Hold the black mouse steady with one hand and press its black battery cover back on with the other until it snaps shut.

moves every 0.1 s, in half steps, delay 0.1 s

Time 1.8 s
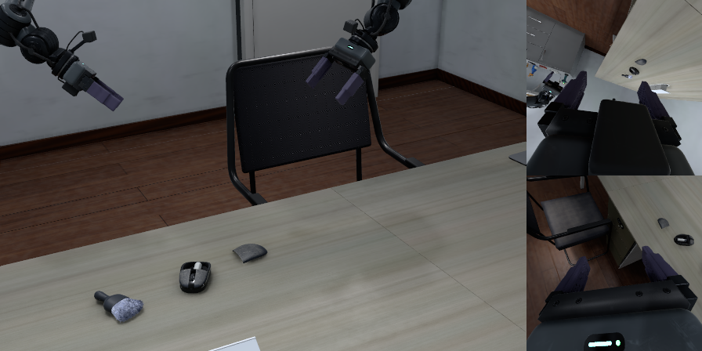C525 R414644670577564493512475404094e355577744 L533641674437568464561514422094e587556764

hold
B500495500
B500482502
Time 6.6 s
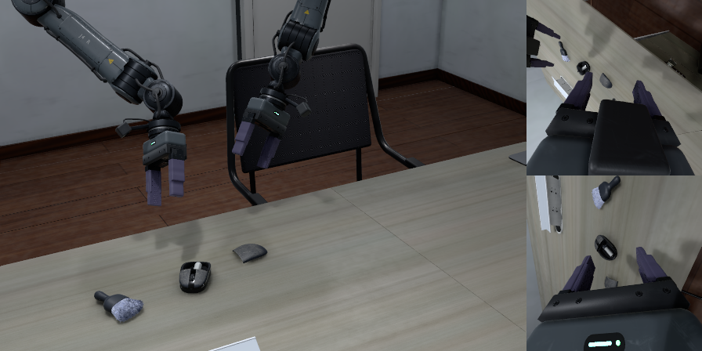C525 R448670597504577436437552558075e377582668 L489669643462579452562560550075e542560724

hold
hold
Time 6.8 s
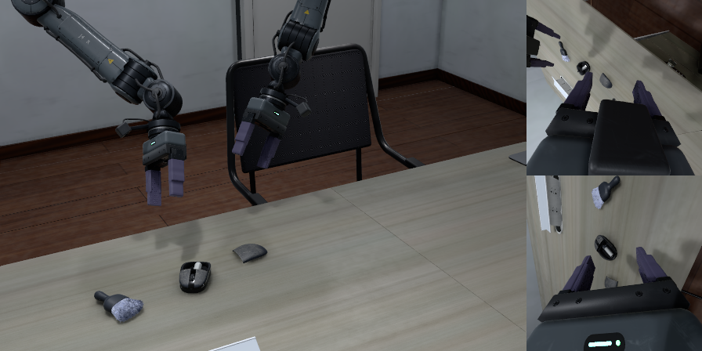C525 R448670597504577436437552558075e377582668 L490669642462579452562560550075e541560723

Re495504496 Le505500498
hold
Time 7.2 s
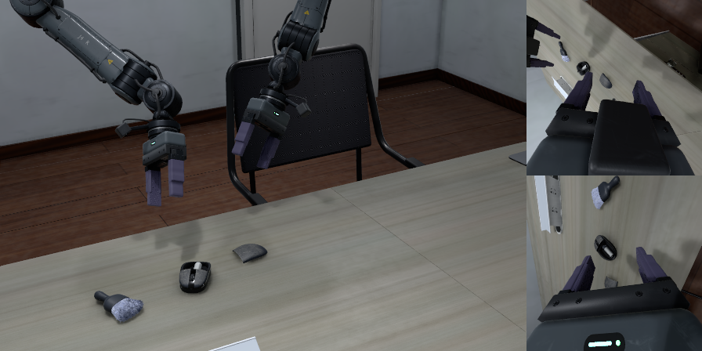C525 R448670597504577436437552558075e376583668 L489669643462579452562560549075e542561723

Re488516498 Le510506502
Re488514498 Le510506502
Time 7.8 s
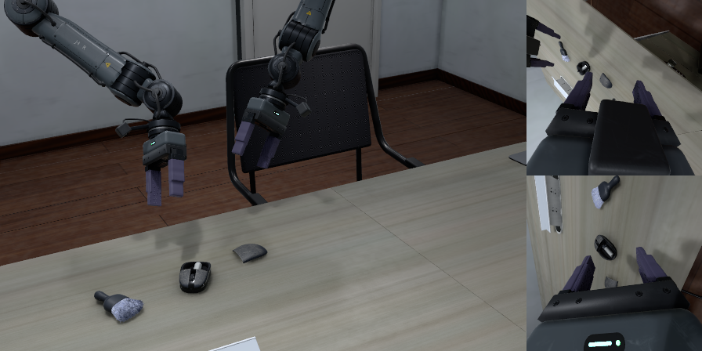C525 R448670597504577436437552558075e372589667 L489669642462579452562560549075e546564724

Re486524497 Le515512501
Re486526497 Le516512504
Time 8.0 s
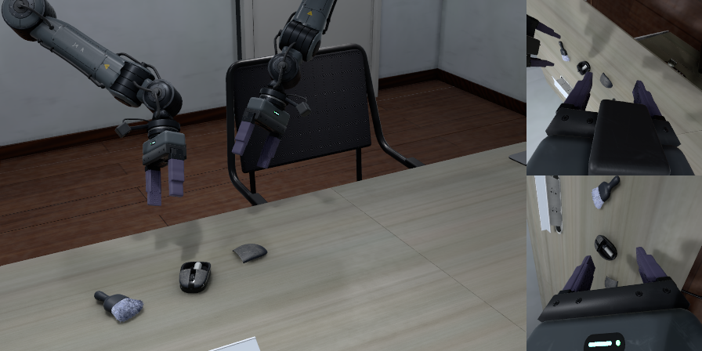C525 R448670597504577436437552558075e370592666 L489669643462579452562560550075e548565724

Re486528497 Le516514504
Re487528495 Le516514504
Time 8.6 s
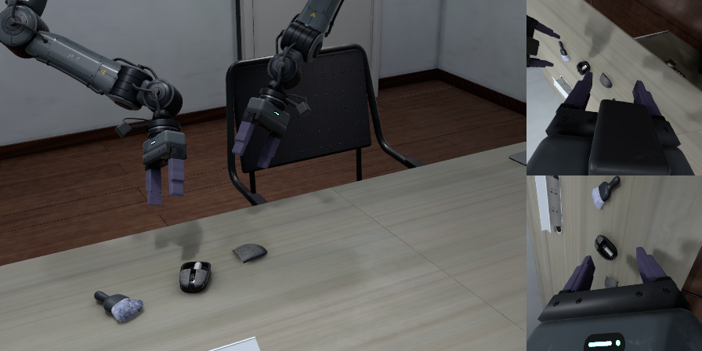C525 R448670597504577436437552558075e365602665 L490669643462579452562560550075e553570725

Re488538498 Le516518504
Re489540500 Le516518504
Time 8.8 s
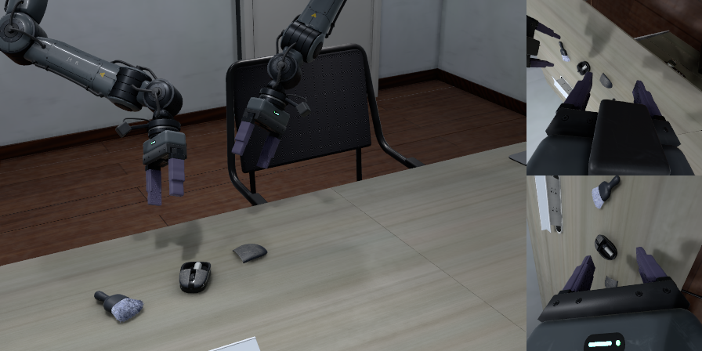C525 R448670597504577436437552558075e364606665 L490669643462579452562560550075e555572726

Re491540501 Le513520505
Re494538500 L500498500e513520505
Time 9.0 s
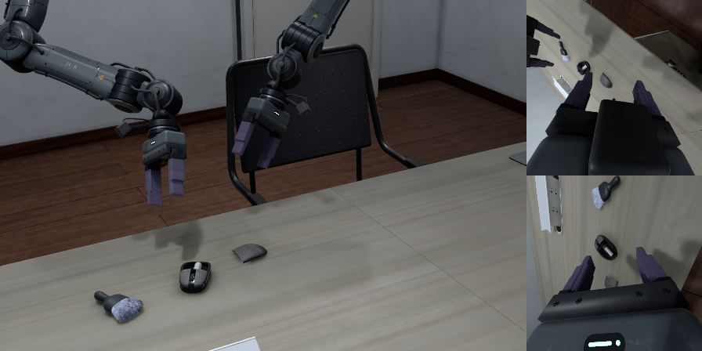C525 R448670597504577436437552558075e363608665 L489669642462579451562560549075e556573726

Re494538500 Le512518502
Re496540500 Le512518502
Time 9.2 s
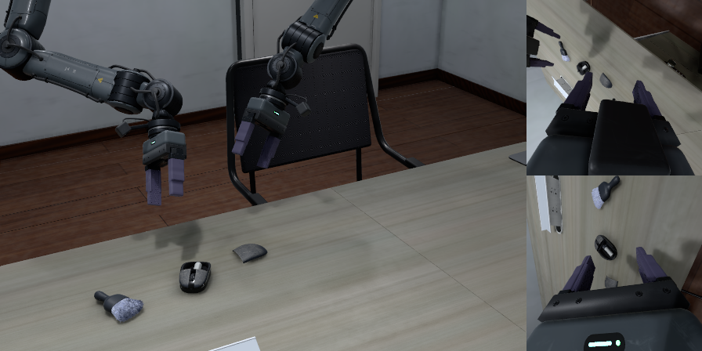C525 R448670597504577436437552558075e362614665 L489669643462579452562560550075e558576727

Re495542502 Le509520503
Re497542503 Le509520503
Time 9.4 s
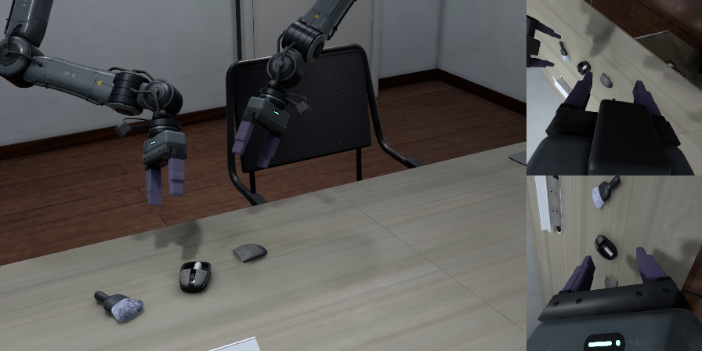C525 R448670597504577436437552558075e362619665 L490669642462579451562560550075e559578727

Re499542504 Le509520503
Re500544504 Le508518501
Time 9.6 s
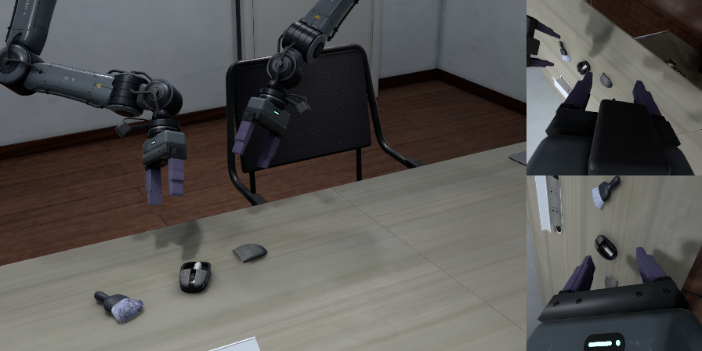C525 R448670597504577436437552558075e361624666 L489669643462579452562560550075e560581728

Re502544505 Le508518501
Re503544503 Le508520503
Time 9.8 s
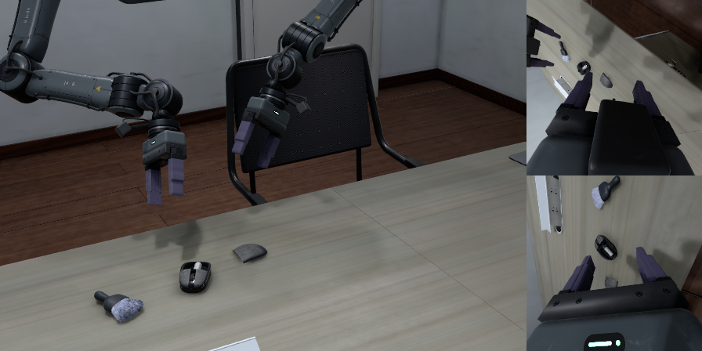C525 R448670597504577436437552558075e362629667 L490669642462579451562560550075e561583728

Re505546504 Le508520503
Re507548505 Le508520503
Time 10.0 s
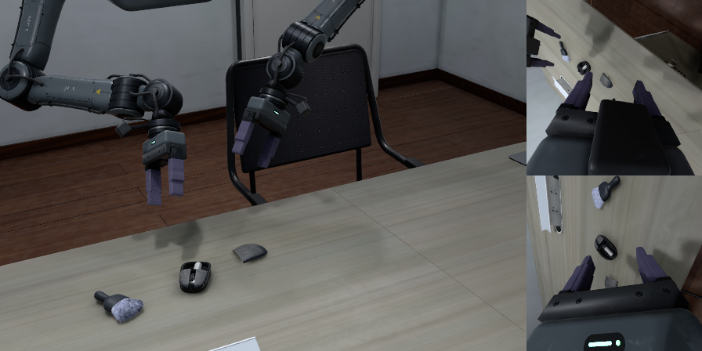C525 R448670597504577436437552558075e362634667 L489669643462579452562560550075e562585728

Re509548505 Le506520502
Re511548506 Le506520502
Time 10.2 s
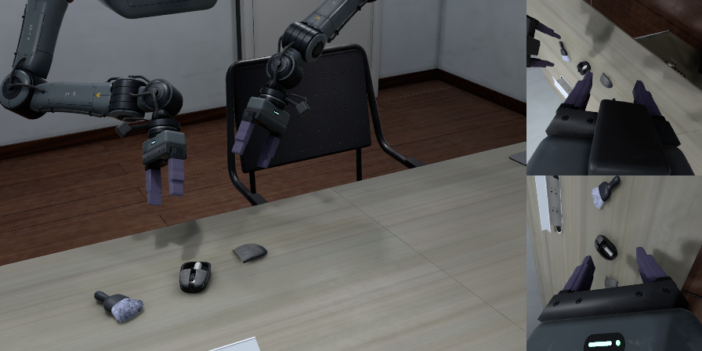C525 R448670597504577436437552558075e363639668 L490669642462579451562560550075e563587729

Re511548506 Le506520502
Re511546504 Le504518501
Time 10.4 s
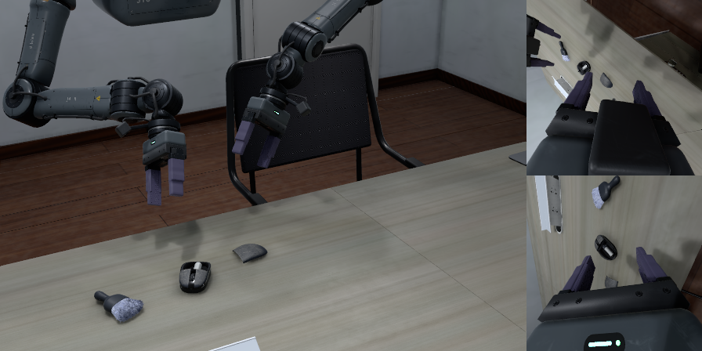C525 R448670597504577436437552558075e364645669 L490669643462579452562560550075e564589729

Re514544503 Le504518501
Re515544501 Le504518501
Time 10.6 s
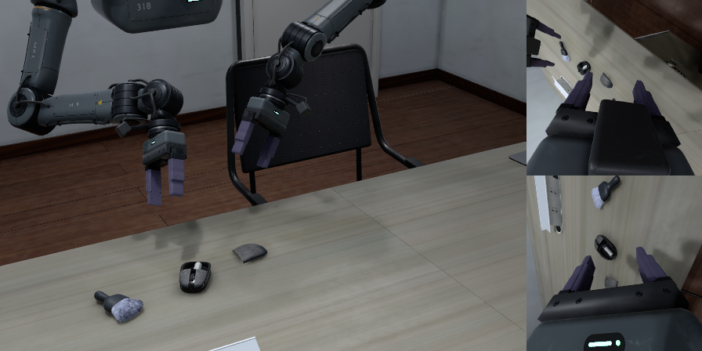C525 R448670597504577436437552558075e366650669 L489669643462579452562560550075e564591729

Re515544501 L500502500e504520501
Re517544500 Le504520501
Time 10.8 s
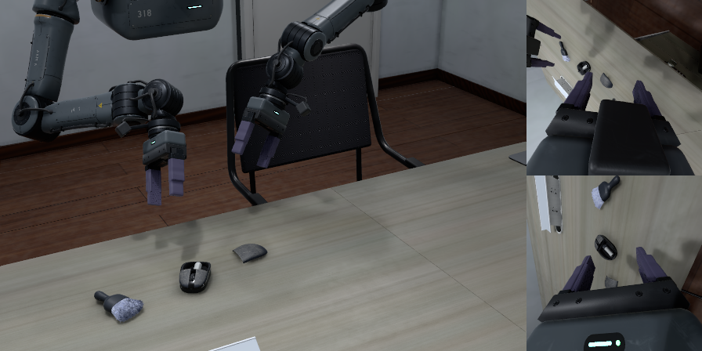C525 R448670597504577436437552558075e367655669 L489669642462579452562560550075e565593729

Re519544501 Le502520501
Re520542499 Le502518501
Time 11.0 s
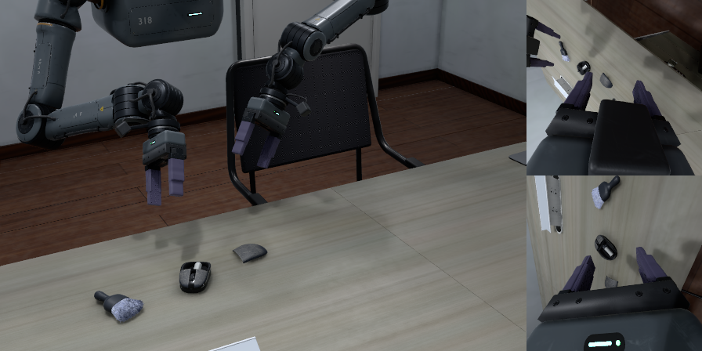C525 R448670597504577436437552558075e368657669 L489669643462579452562560550075e565594730

Re518542498 Le502518501
Re520542497 Le502520501
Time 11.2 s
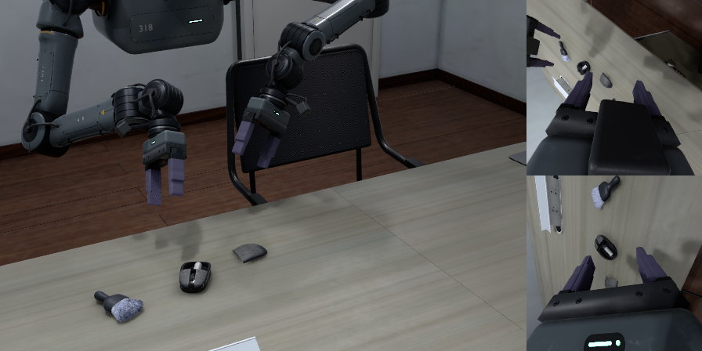C525 R448670597504577436437552558075e372664669 L489669643462579452562560550075e565598730

R500502500e520542497 Le502520501
Re518536496 Le502516501
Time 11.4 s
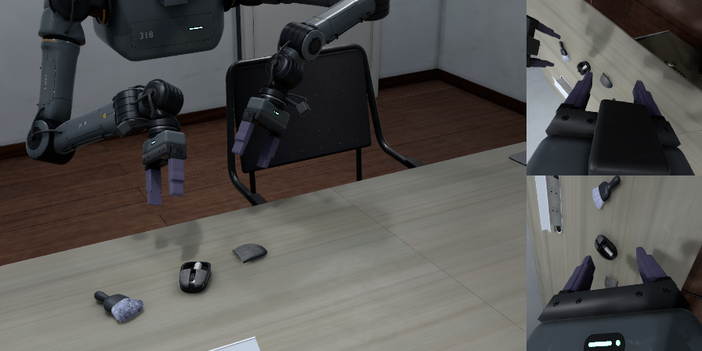C525 R448670597504577436437552558075e374669669 L489669643462579452562560549075e566600730

Re517530495 Le500514500
Re515526495 Le500514500
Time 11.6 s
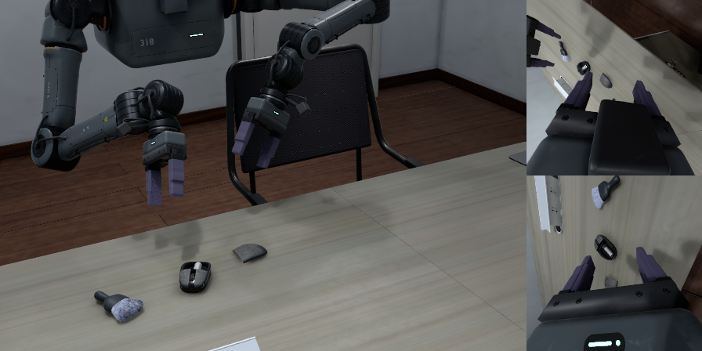C525 R448670597504577436437552558075e376673669 L489669643462579452562560549075e566601730

Re512522496 Le500514500
Re512520496 L500502500e500512500
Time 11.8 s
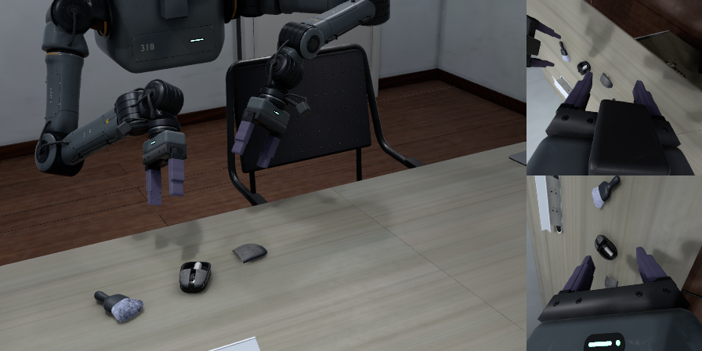C525 R448670597504577436437552558075e377675668 L489669643462579452562560550075e566603730

Re512520496 Le500510500
Re510518495 Le500510500
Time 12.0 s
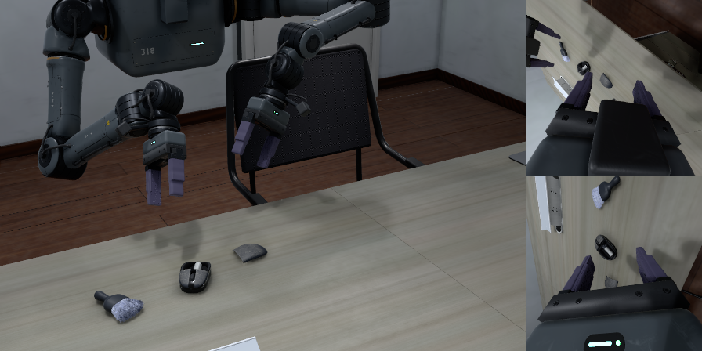C525 R448670597504577436437552558075e378676668 L489669643462579452562560549075e566603730

Re508514496 Le500508500
Re507512498 L500502500e500506500
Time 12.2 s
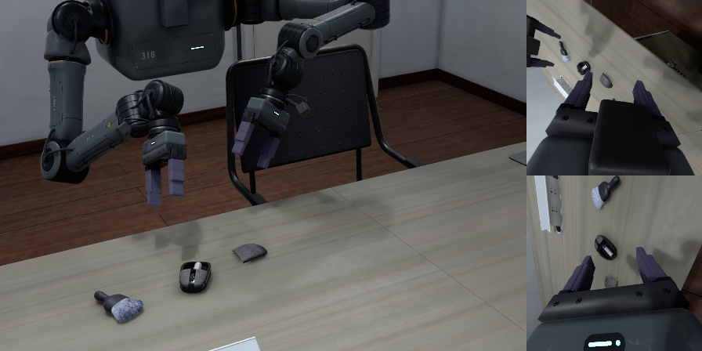C525 R448670597504577436437552558075e379678668 L489669643462579452562560550075e566605731

R500502500 Le500504500
Re505510498 Le500506500
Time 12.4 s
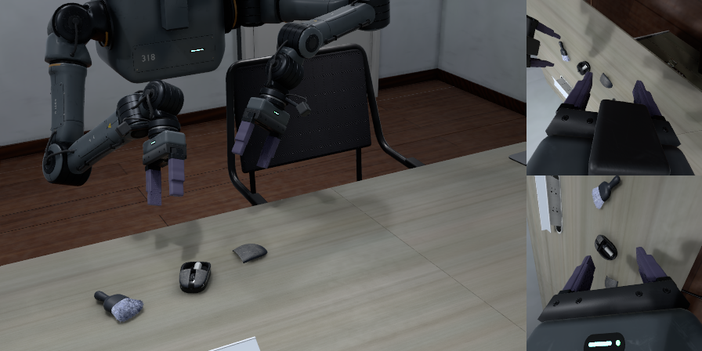C525 R448670597504577436437552558075e381680667 L489669642462579452562560549075e566605731

hold
R500502500
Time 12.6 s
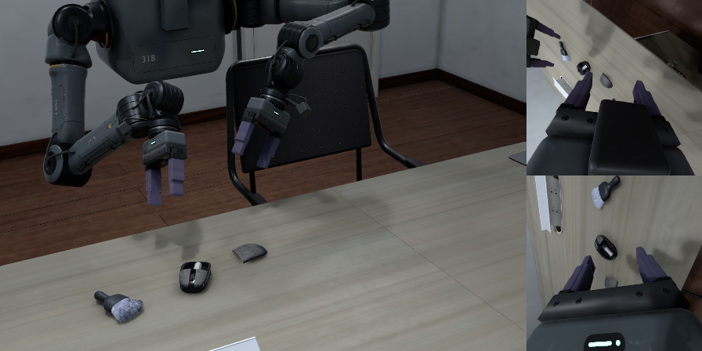C525 R448671597504577436437552558075e381681667 L489669642462579452562560550075e566606731

hold
hold
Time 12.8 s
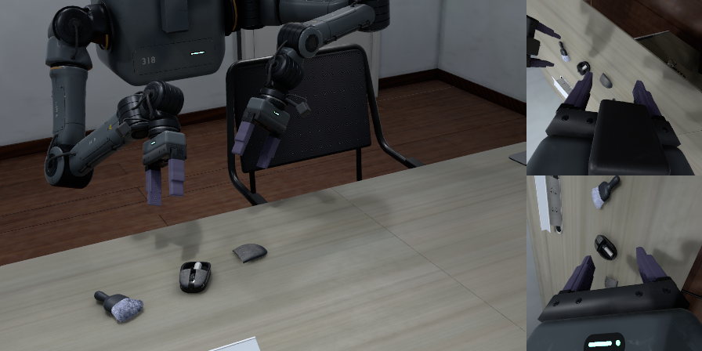C525 R448670597504577436437552558075e381681667 L489669643462579452562560549075e566606731

hold
R503506491505494504500 L500506487506492507500
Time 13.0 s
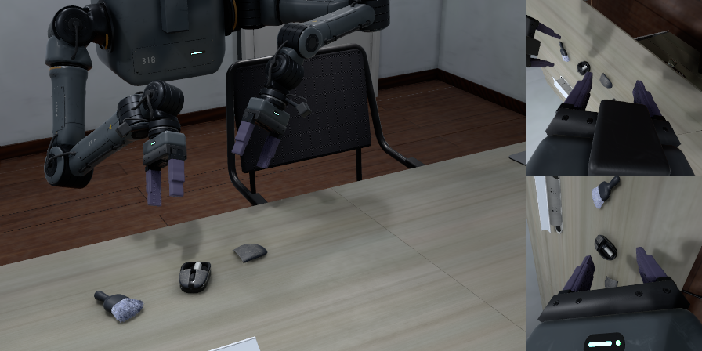C525 R448670597504577436437552558075e381681667 L489669642462579452562560549075e566606731

R508510479509490510500 L500512470512484513500
R515514465514484514500 L498516452518476520500
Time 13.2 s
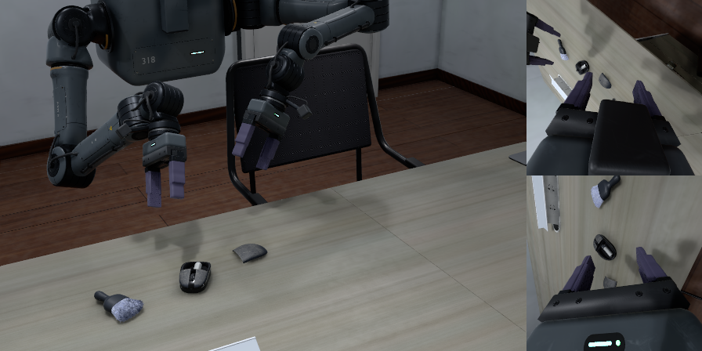C525 R449672595504579439433547558075e385681667 L489671640461579453556561556075e565607728

R519518456519478518500 L498518442525468524500
R519522456521476518500 L497522439529464526500
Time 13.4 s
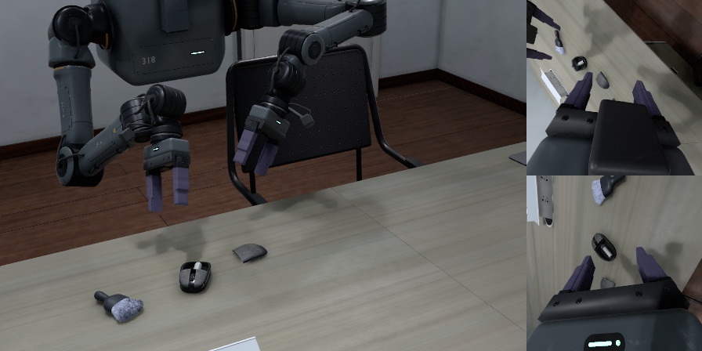C525 R451674590503584445426539555075e392680667 L489672633459580456543560568075e562609723

R519520456522474517500 L497524439529464526500
R519520456522474515500 L497522439529464526500
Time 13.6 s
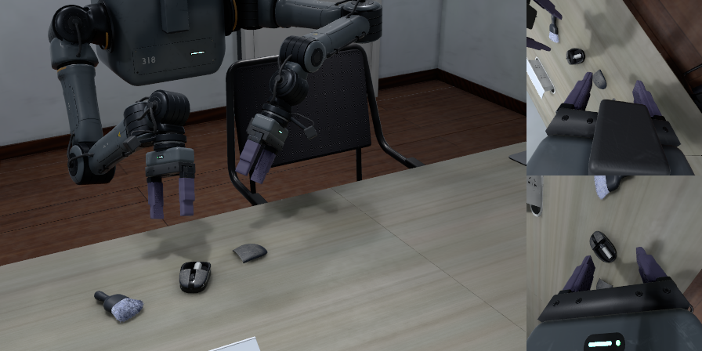C525 R453676585502588453418529550075e399677665 L489675626457580459527555579075e558612718

R519520456520474514500 L499522438529464526500
R519520456520472514500 L498522437530464524500
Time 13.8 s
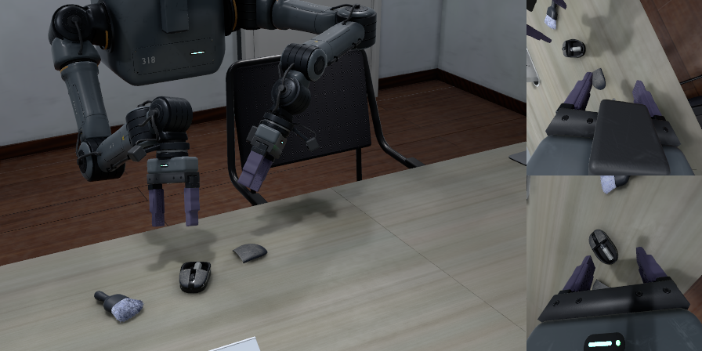C525 R455678580502592461412520544075e405673662 L489678620454581462510547588075e553614713

R519518456521472512500 L498522437530464522500
R519518456522472510500 L498522437530464522500
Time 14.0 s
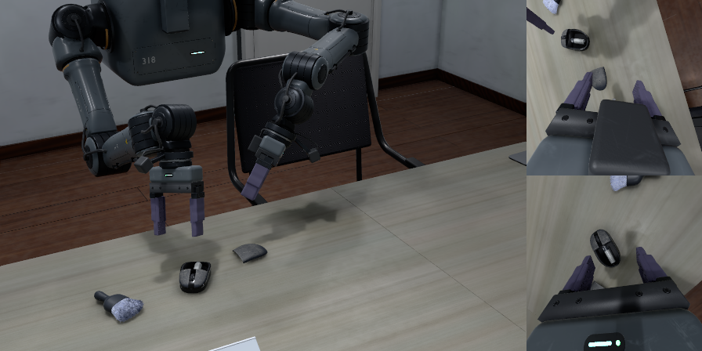C525 R457681575501595469407512535075e409667658 L488680613452581466494536593075e547616706

R516518457523472508500 L499522440530464522500
R518518458521472508500 L499522440531464520500
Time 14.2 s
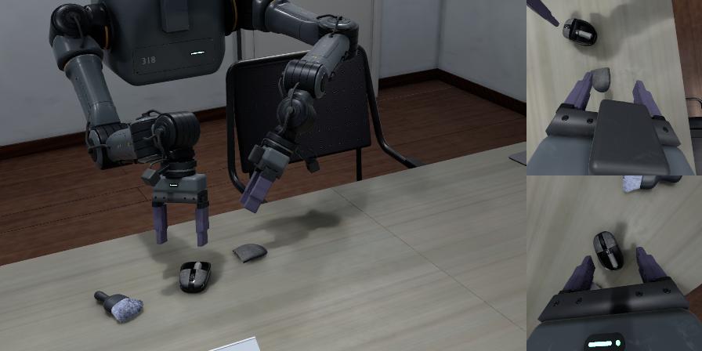C525 R459683570500598478404506526075e413660653 L488682606450580469479524595075e539617701

R518516458519474507500 L498524442532466518500e396494440
R512512466516478504500 L498520452527472514500e395488448
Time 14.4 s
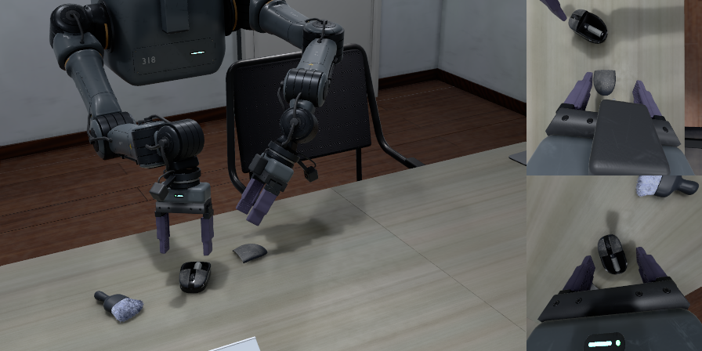C525 R461685566499599486401502516075e415650647 L488685600447580472465509593075e528617694

R507508475512484502500 L501510462518478509500e403494462
R505506487506492500500 L503504480509488505500e436502478
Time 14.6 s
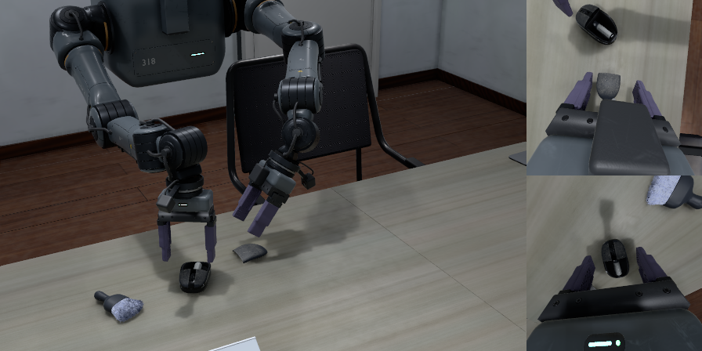C525 R462686563499600491400500509075e416642644 L488686595446580474457501590075e517616689

L503502492e477502494
Le498500499
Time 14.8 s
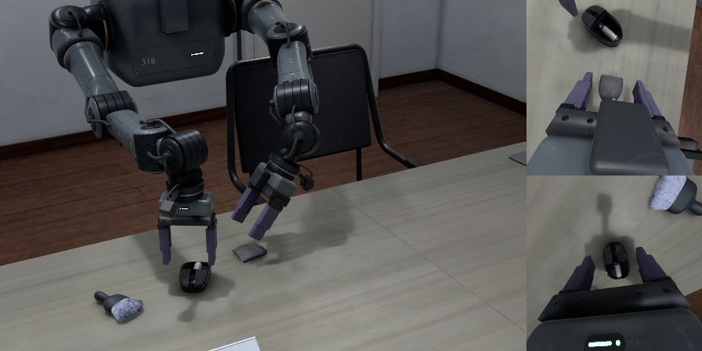C525 R462686562499600492400500508075e416640643 L488687594446580474456499590075e513616688

hold
hold
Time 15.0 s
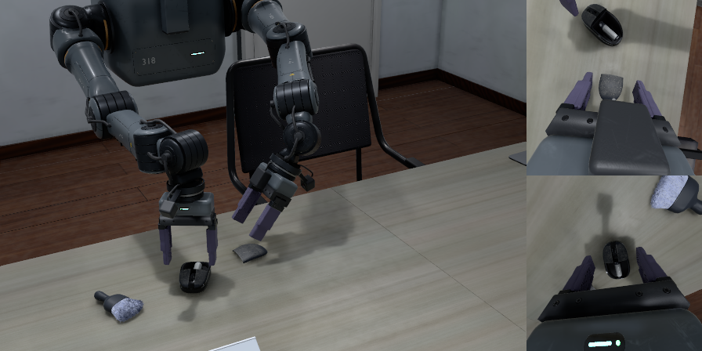C525 R462686563500600492400500508075e416640643 L488687595446580474456500590075e513616688

R499510497 L498510499
R501526498 L496524499
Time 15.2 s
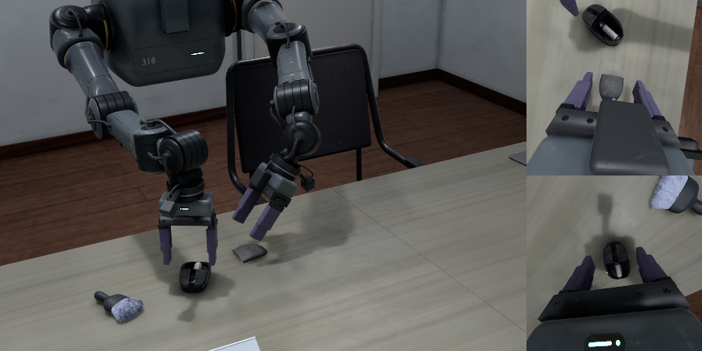C525 R462687562500600491400500508075e416641643 L488687594446580474456500590075e513617688

R500542500500498500500 L494540498500502500500
R498552499500498500489 L492550499500504500489
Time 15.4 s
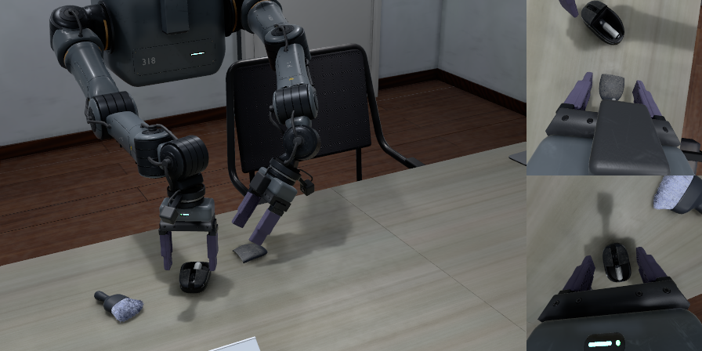C525 R463690562500600491400500508075e416641643 L487690594446580474456500590075e512618688

R498550499 L492546497
R501542498 L496538499e493522502
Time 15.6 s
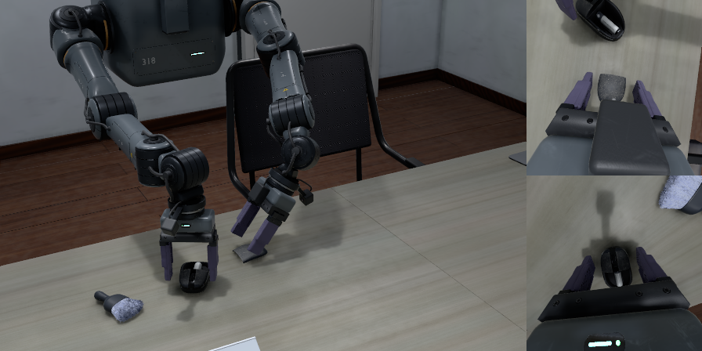C525 R462697562500600492400500507075e416641643 L486697594445580475458500591075e507623687

R501524498 L501522498e506510502
Le503504503
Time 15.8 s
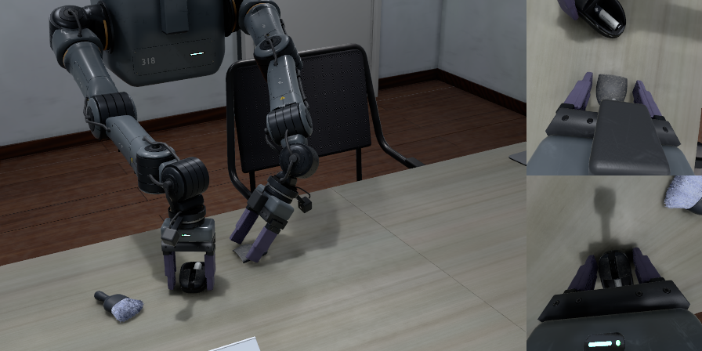C525 R462700562500600492400500507064e416641643 L486699594446580475458500591069e507624688

hold
R500500500499500502496 L498502499500500500496
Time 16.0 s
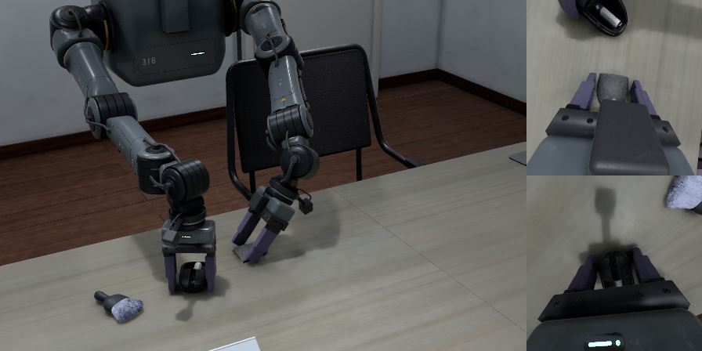C525 R462700562500600491400500507064e416641643 L486699594446580475458500591064e508624688

hold
hold
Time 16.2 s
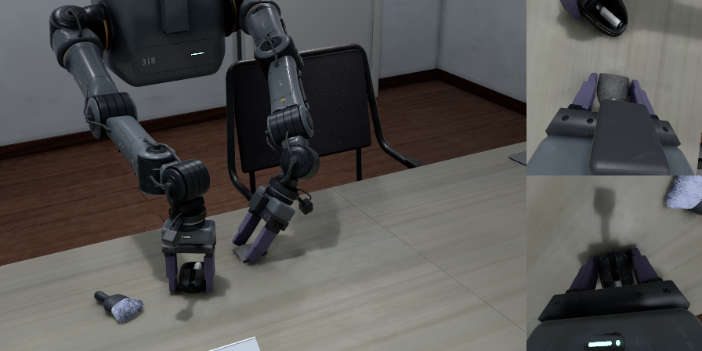C525 R462700562499600491400500507060e416641643 L486699594446580475458500591060e507624688

hold
R500500500500500500495 L499502502500500500496
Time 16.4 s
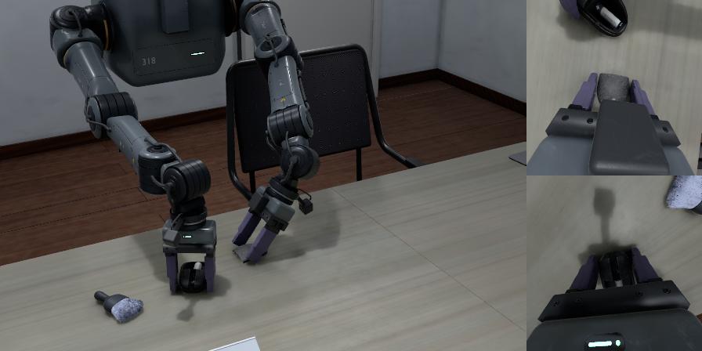C525 R462700562499600491400500507060e416641643 L486699594446580475458500591060e507624688

hold
hold
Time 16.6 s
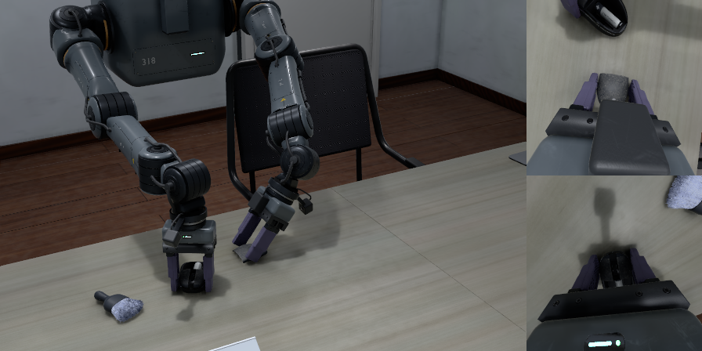C525 R462700562499600491400500507055e416641643 L486699594446580475458500591057e508624688

R499500502500500500495 L500504500500500500494
hold
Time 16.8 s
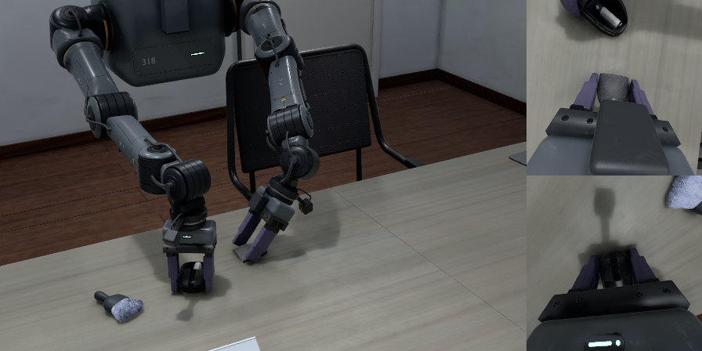C525 R462700562499600491400500507053e416641643 L486699594445580475458500591055e508624688

hold
hold
L497484501
